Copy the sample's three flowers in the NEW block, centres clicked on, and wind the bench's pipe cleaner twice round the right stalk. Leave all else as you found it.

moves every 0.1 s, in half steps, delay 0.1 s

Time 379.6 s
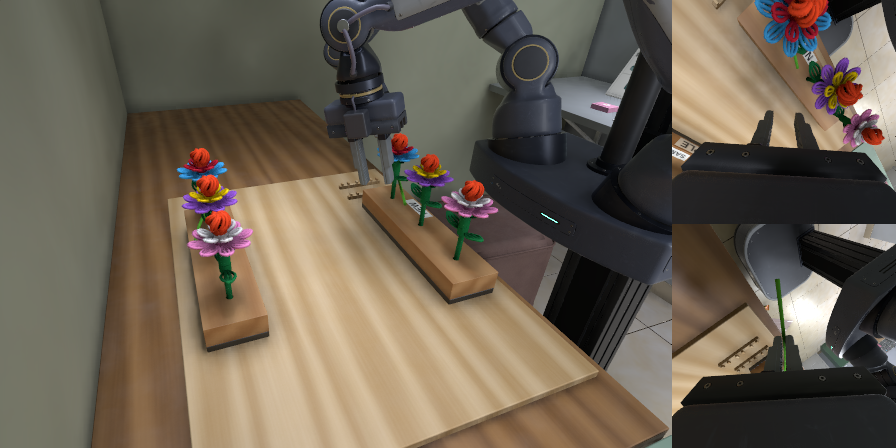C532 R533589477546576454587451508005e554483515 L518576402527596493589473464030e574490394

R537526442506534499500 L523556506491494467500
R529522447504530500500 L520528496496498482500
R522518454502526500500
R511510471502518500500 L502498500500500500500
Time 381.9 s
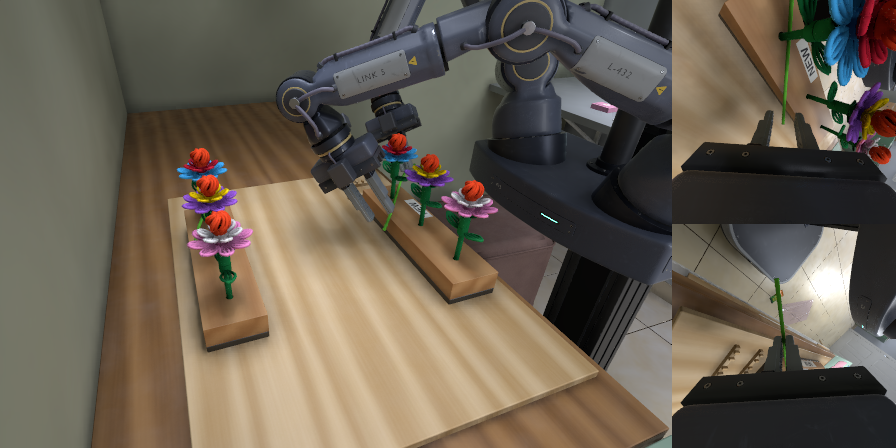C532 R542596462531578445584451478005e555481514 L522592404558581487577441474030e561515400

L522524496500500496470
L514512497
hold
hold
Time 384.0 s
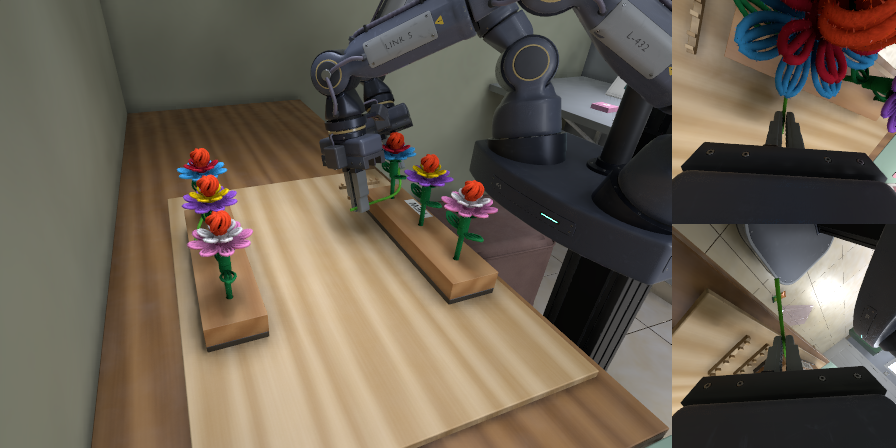C532 R537597464531579447590458490005e554483514 L513593412517597481558475422005e569499402

R476500502495482513500 L482496560517576508500
R472500503495480515500 L492498565515582505500
R470500501493480515500 L502496566512584501500
R468500497494478517500 L514496567510588499500
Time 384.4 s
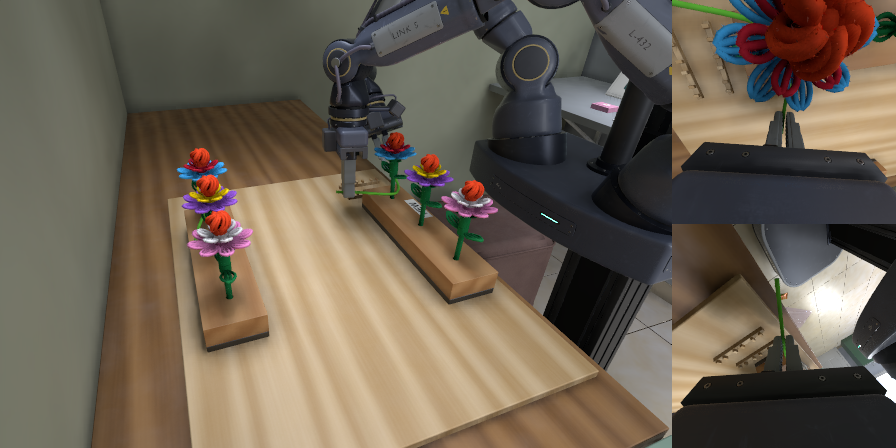C532 R532597464531580448594467504005e552484515 L508593425502599489508489401005e570498401

R465500495492476517500 L524498566510592499500
R467498493492476517500 L536498559508592497500
R467500491491476515500 L547498554508596495500
R469500489493478515500 L555498545506594495500
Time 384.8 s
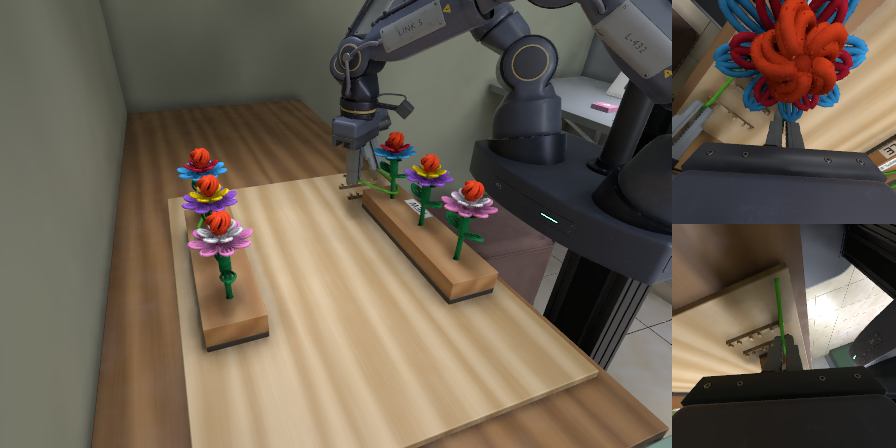C532 R524597463530580449595478521005e549487515 L512592439498600496446495416005e570497401

R471498487495480513500 L560498535506590495500
R475498486497480512500 L565498524503590494500
R479498486497482512500 L565498512501590494500
R483498486497484512500 L562498500500586496500
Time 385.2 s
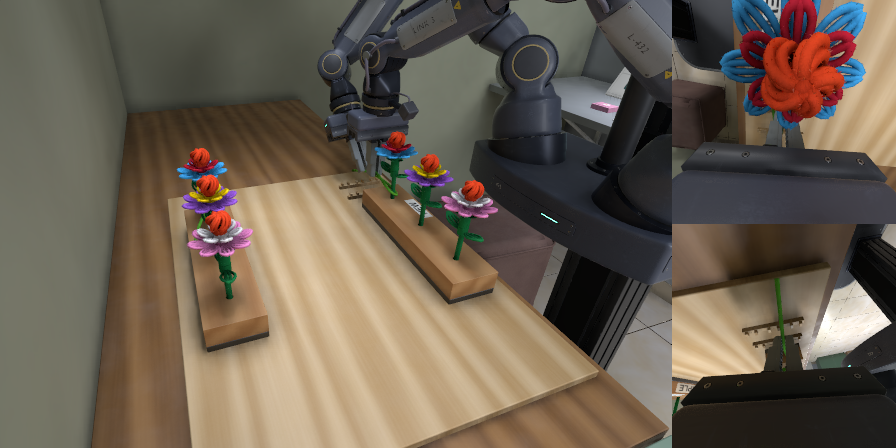C532 R518597461530581450592488537005e545490515 L524592447500600500405500467005e571495397

R483496486499486510500 L564496492500588496500
R485494485501486510500 L560498480500586496500
R485494485501484510500 L556498473498586496500e502494456
R484496483501482510500 L549498465498584498500
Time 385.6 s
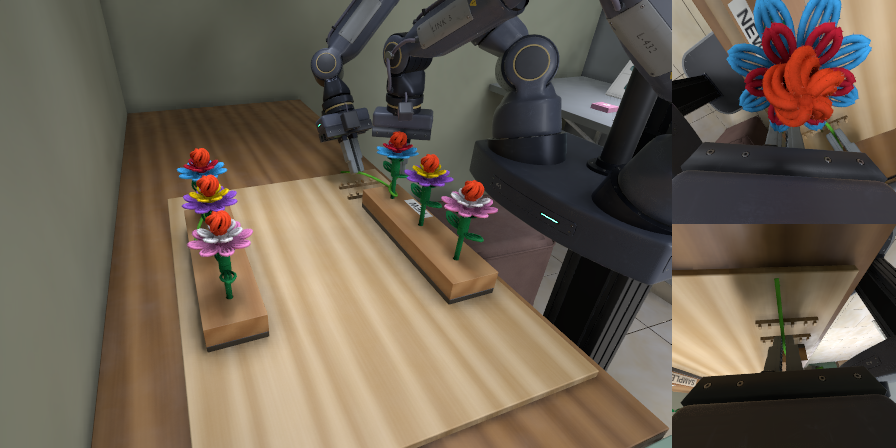C532 R514597458530583453588495547005e544491513 L536592445503600499404503528005e573492391

R482496482503480510500 L540498460496582496500
R482496478503476508500 L534498453491578495500
R479494472505470506500 L527498449485580493500
R477494468507466505500 L517498446473578493500
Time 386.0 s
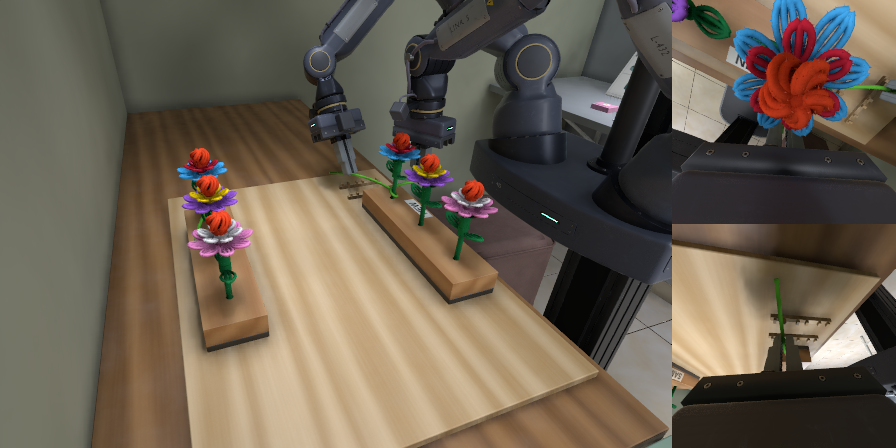C532 R510596455531586458580500559005e541492509 L544592437503600494437507577005e573491382

R476494464507464507500 L511500445461576494500
R478494458507460507500 L501500446450574501500
R479494452507456509500 L493498450449572509500
R481494446505454510500 L488498457455564514500
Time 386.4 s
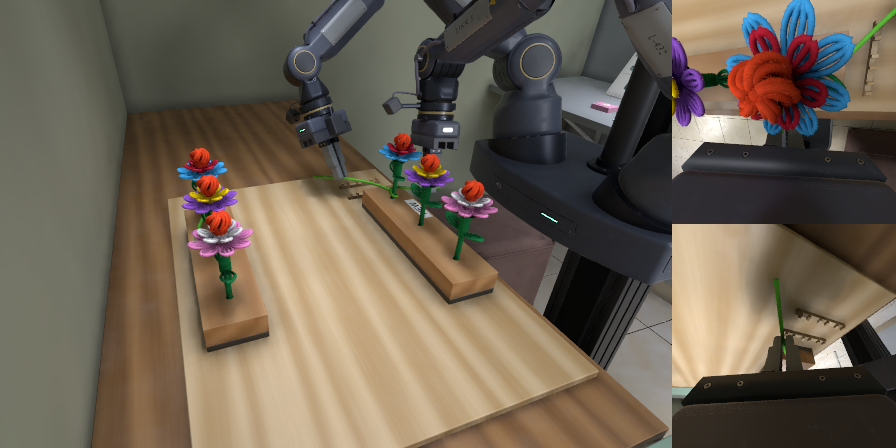C532 R505595447537589471562500579005e535496500 L546592426497595468487531594005e573491386

R484494439505450510500 L484498461465560517500
R487496431503446508500 L481498466474558519500
R495496426503446508500 L479498472480552518500
R505498423501448508500 L482500480485544515500e506494501
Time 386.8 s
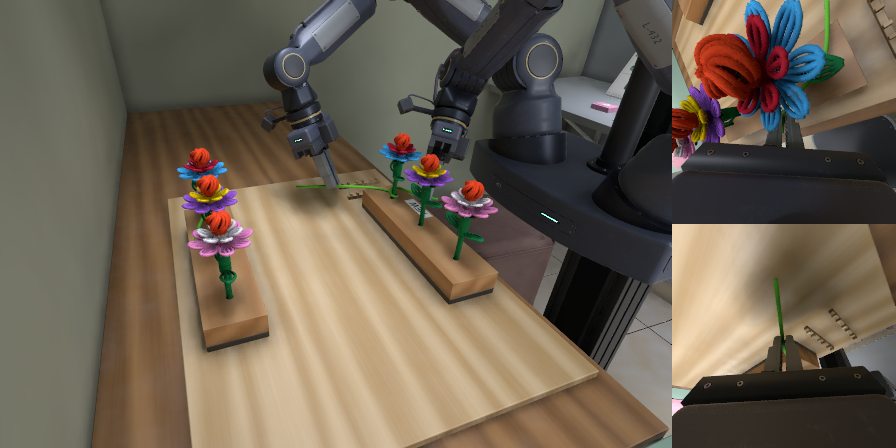C532 R501595435538592488531500595005e530501487 L543592418468582452522556580005e576488393

R513498426501452508500 L487500487491534511500
R520498436501456508500 L491500491495524509500
R525496441501460506500 L493498495497516506500
R529496449498468504500 L498498496498508502500
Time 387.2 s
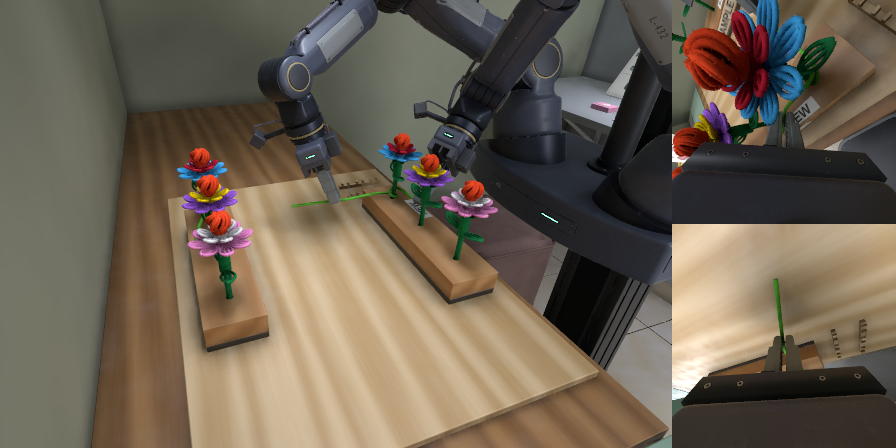C532 R503595420535594502495500600005e528505473 L539592415449574456536564568005e577486393

R530498457498474504500 L500498498498504500500
R520498474498484504500
hold
hold
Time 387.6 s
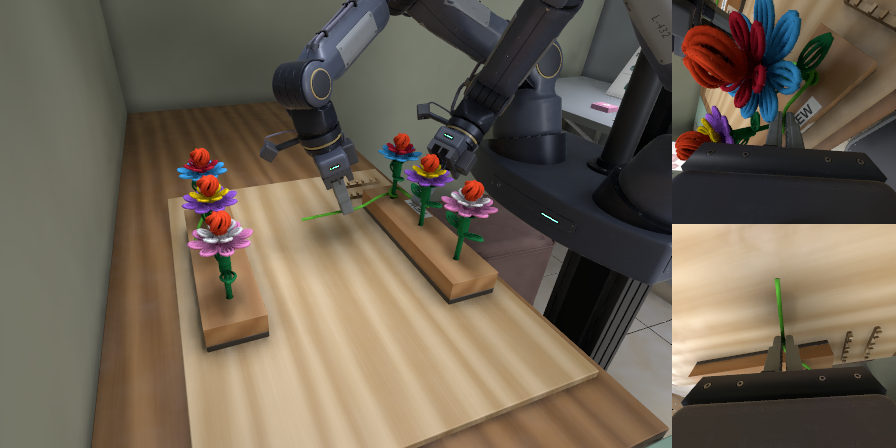C532 R508594412531595508476500597005e529505466 L539592415447573458538566565005e578486393

hold
hold
hold
R495500513500510498500
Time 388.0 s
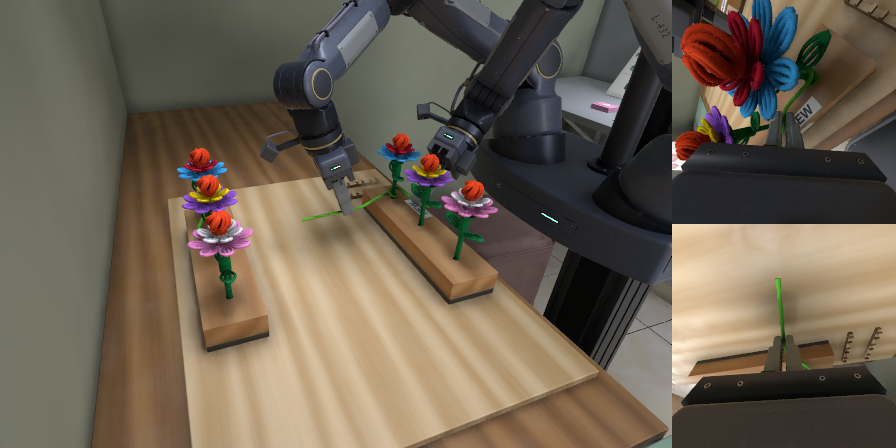C532 R508594412531595508476500597005e529505466 L539592415447573458538566565005e577486393

R485500530502522498500
R477500552502538496500
R476500569499550494500
R483500580499558494500
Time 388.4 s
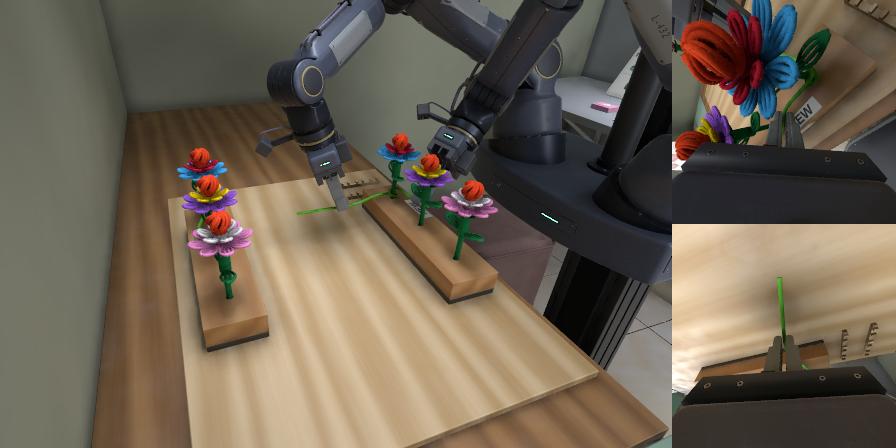C532 R505594417534594504490500600005e528505471 L539592415447573458538565565005e577486393

R495500579499558494500
R507500574502558496500
R514500567505556493500
R524500558509552491500
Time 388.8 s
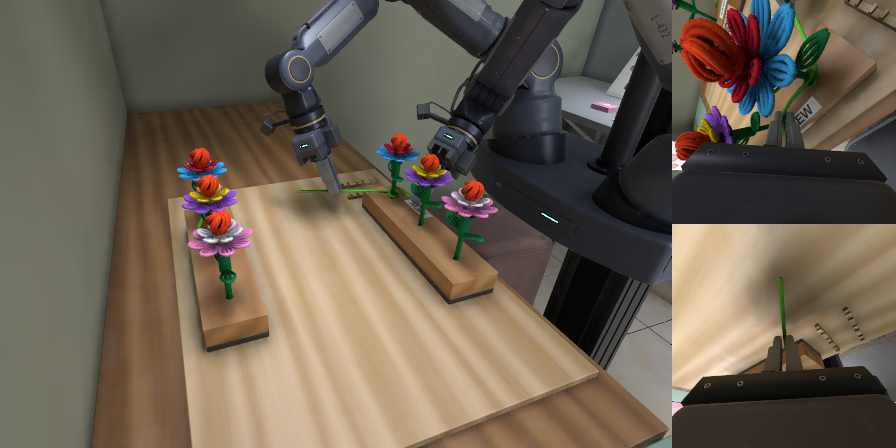C532 R502595433536593488532500595005e530500486 L539592415447573457538565565005e577486393

R527500554511548489500 L502500498500500502512
R528500546511544489500e520476520
R527500534509536489500 L502498500
R522500522507526491500
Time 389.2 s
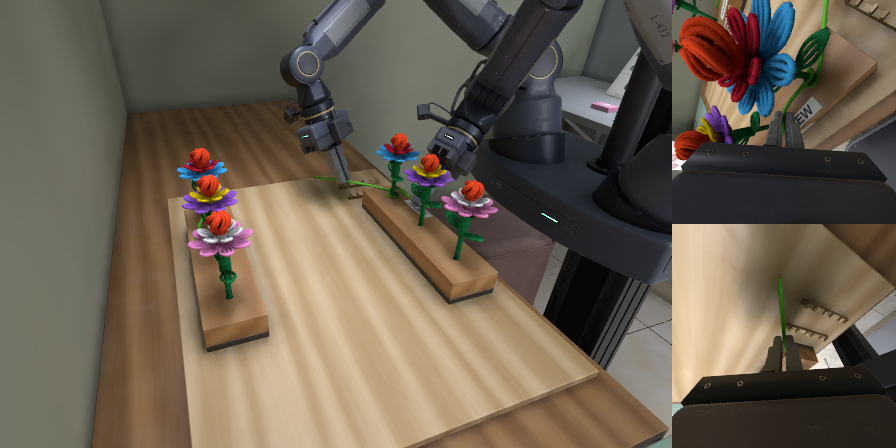C532 R507595445537591482562490577005e535494494 L538592415446573457538566565005e577486394

R518500516505518493500
R513498511504514496500
R513498509502510496500 L506498495
R511498507502508496500 L525500484
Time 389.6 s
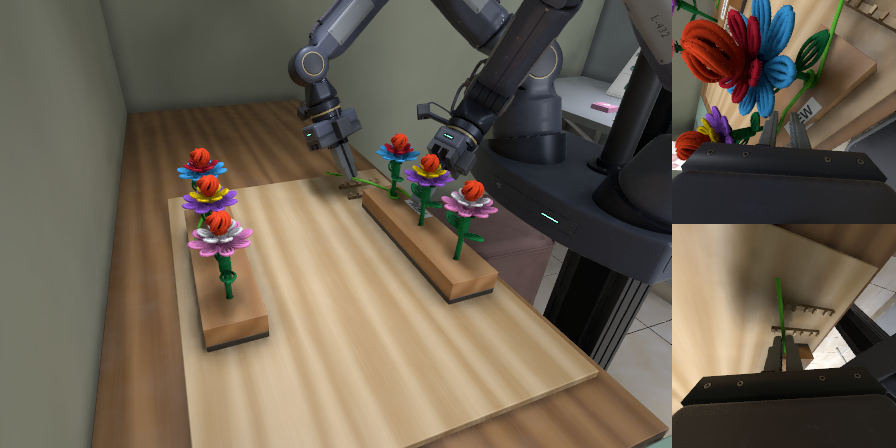C532 R511596449539590479573484566005e537492496 L538592415446573457538566565017e577486393

R511498505502508496500 L543498470504496498513
R510498503502508496500 L553488469515478489500
R511498505502510496500 L554474477528454479500
R513500507502512496500 L548464493541434470500
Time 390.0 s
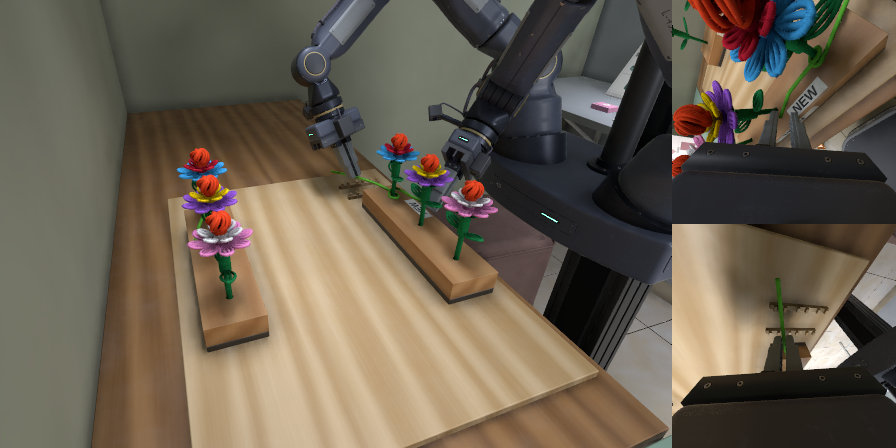C532 R512596450540589478576481562005e537492497 L545591410451576458536562570020e580483389

R515500509502514496500 L541456506551422463500e531486407
R521498510503520494500 L535452513553418461500e527498407
R527498513505528491500 L534450517553416463500e528502413
R538498517505538489500 L526448520551414467500
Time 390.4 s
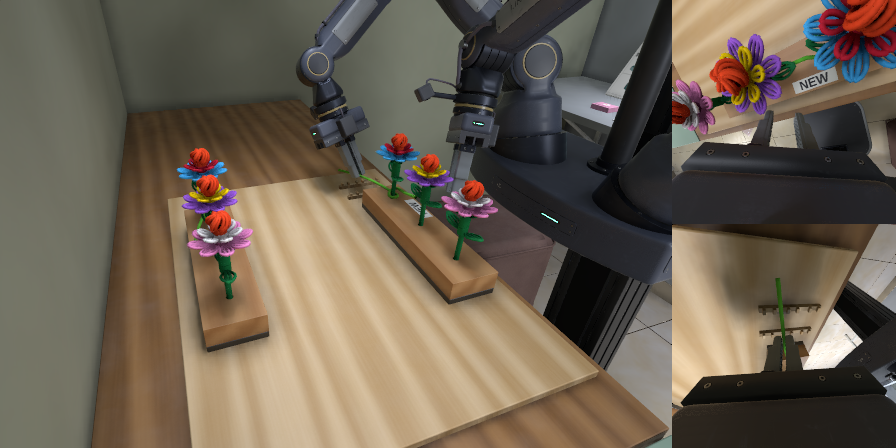C532 R515596452541588475582477553005e539491499 L554583410491595471502529596030e587479372

R548498516505546485500 L514446521546410474500
R555498513504552484500 L492450519531406485500
R559498508502554482500 L471454515514400495500
R561498504500556482500 L451460511496396504500
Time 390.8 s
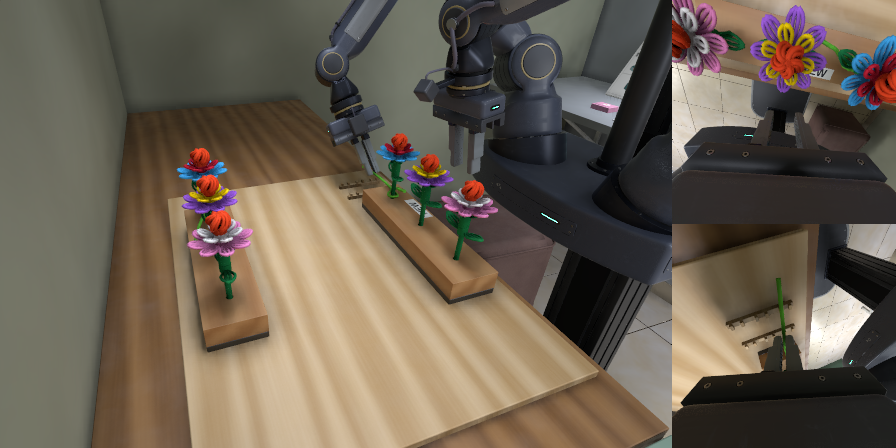C532 R524596455540585465591467524005e544486503 L556572414516599506446504584030e594479360

R558498498498554482500 L442464507485398509500
R552498493498548484500 L438470504481398510500
R543498492497542486500 L438474500483398510500
R533498491497532490500 L435482496484394505500
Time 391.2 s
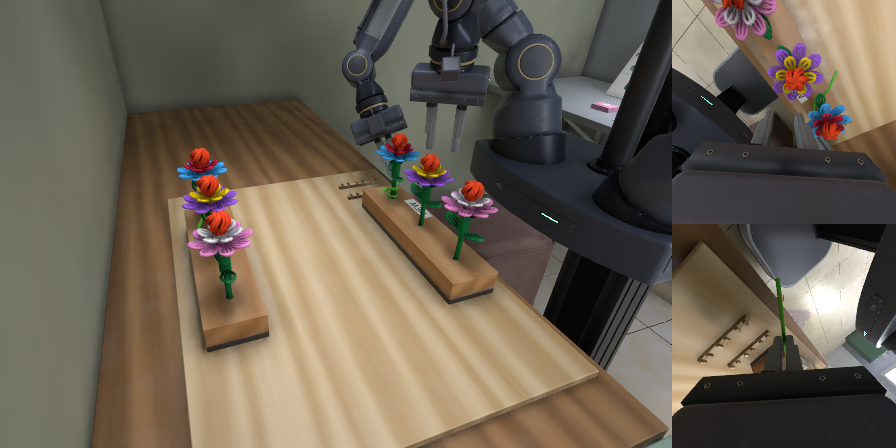C532 R535596456534580451589456489005e550483509 L545565416506600507403504525030e597474366

R521498492497520494500 L437492494488394503500
R512500495500510498500 L439502490492394503500
L438508486496394502500
L442512485498394500500
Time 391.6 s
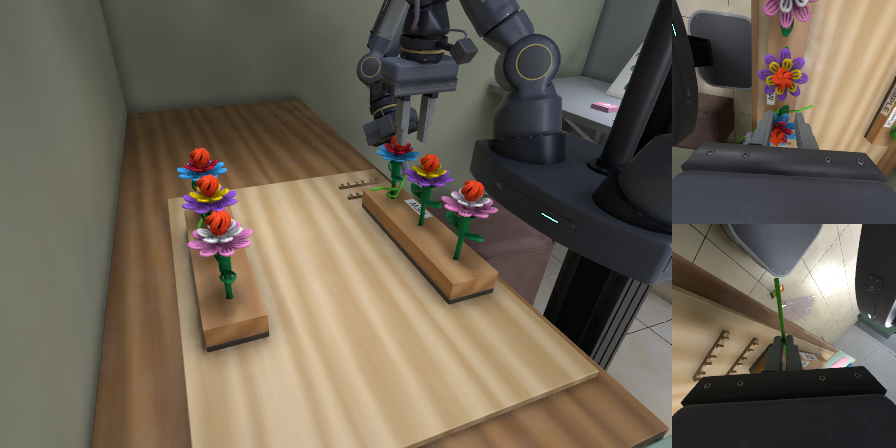C532 R540596454529578444584451475005e553482511 L531563415500600500412500453030e593475376

L445514487498396500500
L453516490492394499500
L463518495488396497500
L476522498481398494500
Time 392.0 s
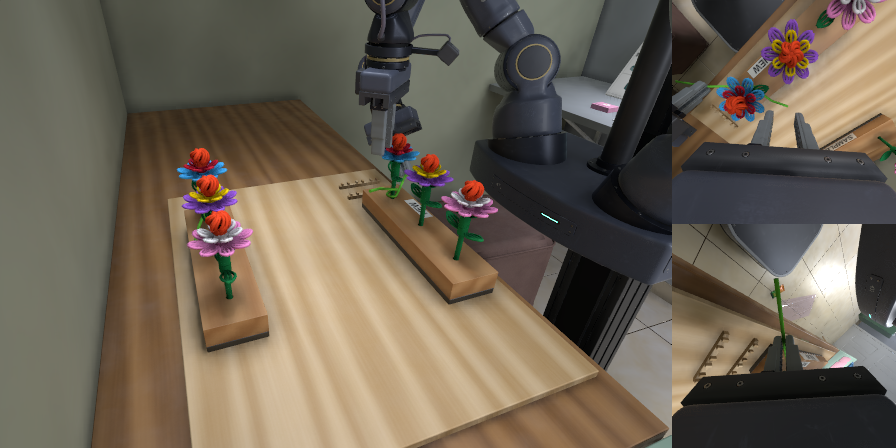C532 R540596454529578444584451475005e553481511 L519566412502600498469498405030e586479384

L486522501475400490500
L492524505473402489500
L495526507473400487500
L500532504470404485500
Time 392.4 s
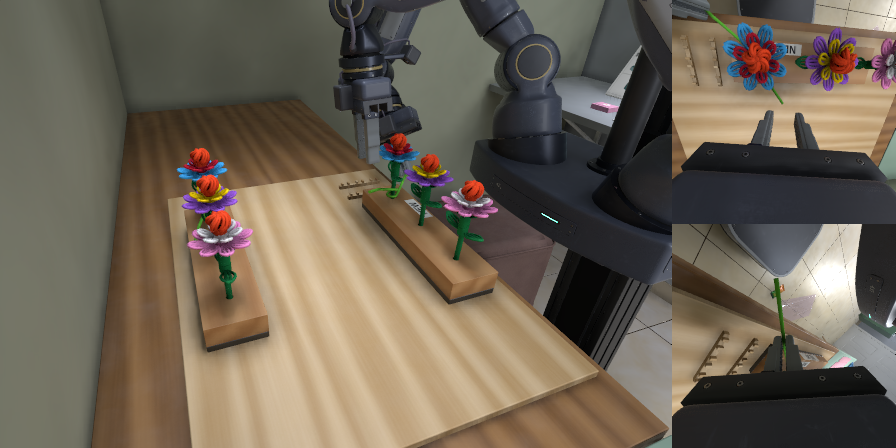C532 R540596454529578444584451475005e553481511 L515571413514598486539482410030e577487398

L506538501470412483500
L518544496474438480500
L525544492482466482500
L521530492491488489500
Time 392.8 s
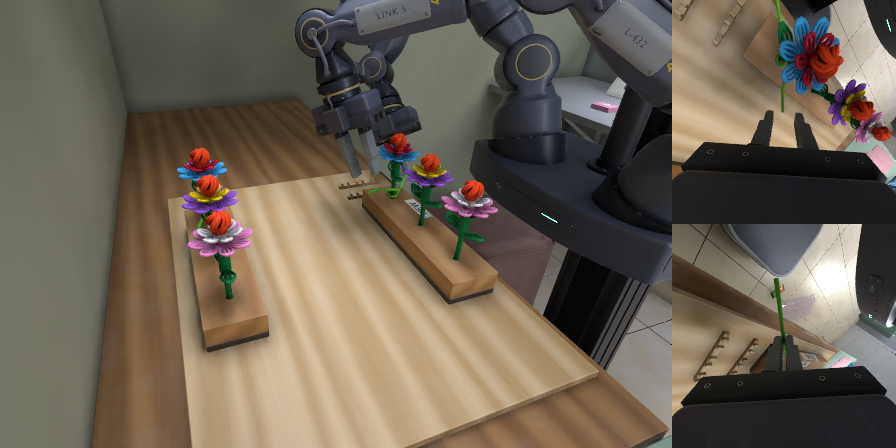C532 R540596454529578444584451475005e553481511 L516579414537591482578459452030e568502406

hold
L504498498500500498500
hold
hold
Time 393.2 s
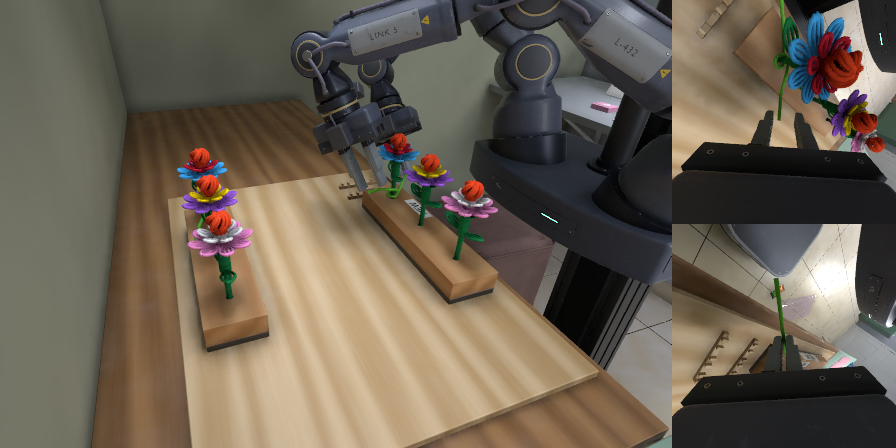C532 R540596454529578444584451475005e553481511 L518582413543588480578453459030e566506407

hold
hold
L505500510502514500500
L508504519502528496500
L510510523499536494500
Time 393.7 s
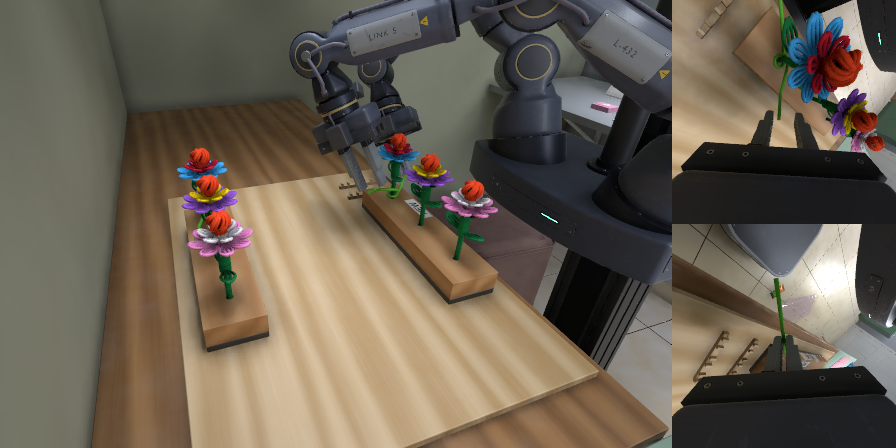C532 R540596454529578445584451475005e553481511 L518583413543588479576453456030e566506407

L512516517499534494500
L517524506500522498500
L518528494500508500470
L511518493
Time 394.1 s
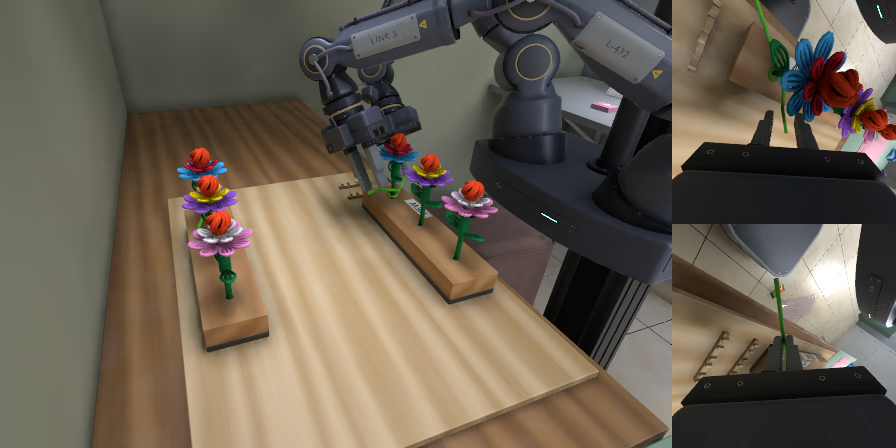C532 R540596454529578444584451475005e553481511 L521586417540587470563450440030e567507412

L506506495
L504500500
hold
hold
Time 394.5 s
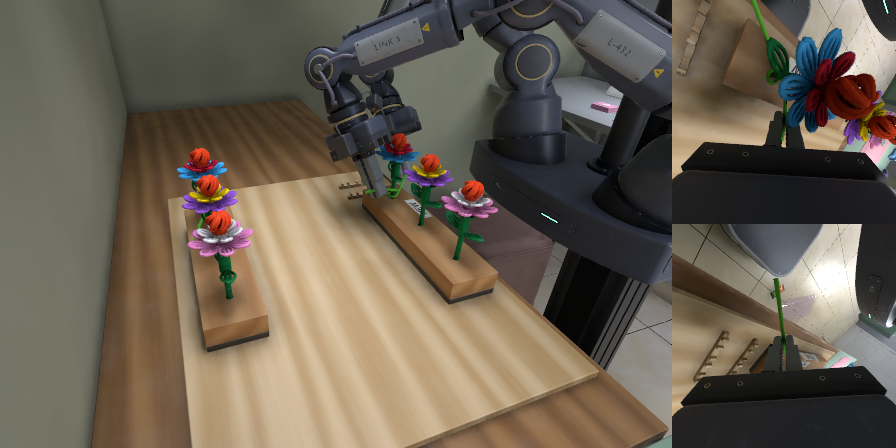C532 R540596454529578444584451475005e553481511 L522589416540587470563450440005e567506412

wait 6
L502498498502500500511
hold
hold
hold
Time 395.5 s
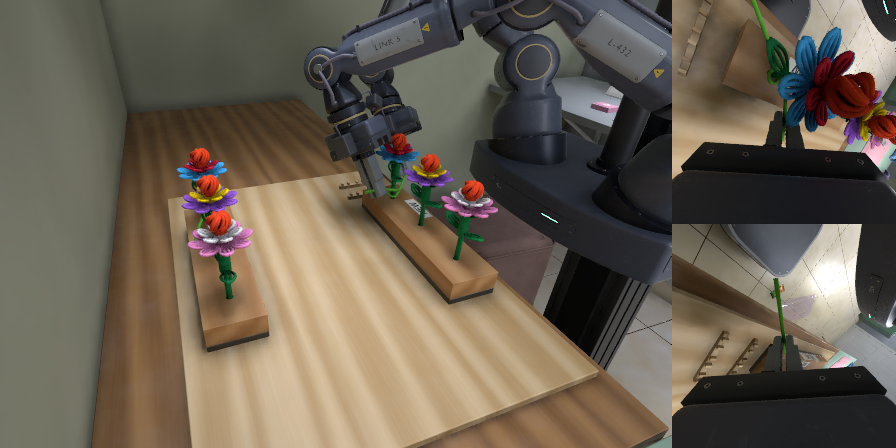C532 R540596454529578444584451475005e553481511 L522589416540587471563451440012e567506411

hold
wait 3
L497498494498502500500
L487496485496502502500
L484496481496500502484
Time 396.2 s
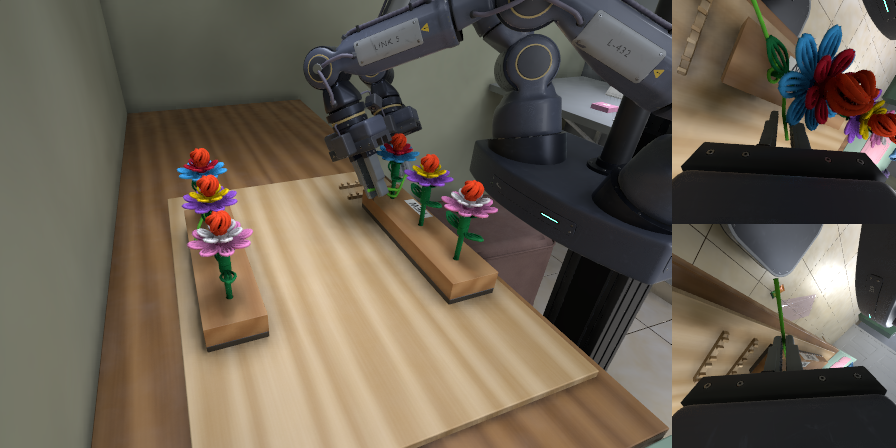C532 R540596454529578444584451475005e553481511 L521589416540587470562450440016e567507412

L491496487498500502500
hold
hold
hold
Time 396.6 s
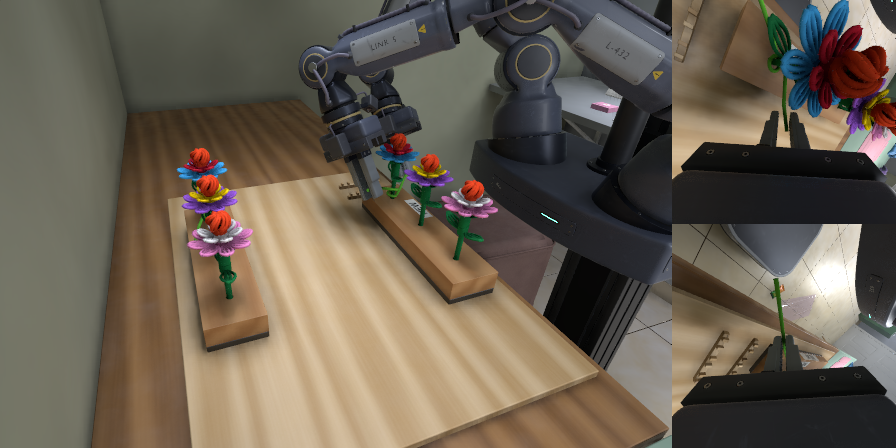C532 R540596454529578444584451475005e553481511 L519588414539587468563450440008e566508411

hold
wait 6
R500498500498498502500 L498500502504508504500
R498498500496496504500 L495502509509518509500
R494500503495492507500 L489504515516532517500
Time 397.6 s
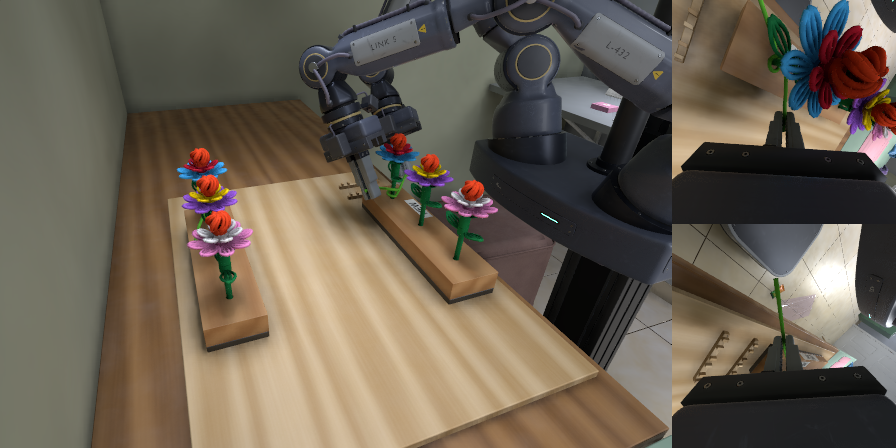C532 R540596454529578444584451476005e553481511 L519588414538587469562451439005e566507411

R492500505493488509500 L486506521522544520500
R488502505493486511500 L483506530528556519500
R486502503491486513500 L483504534530560517500
R484502504491484513500 L485504538529564513500
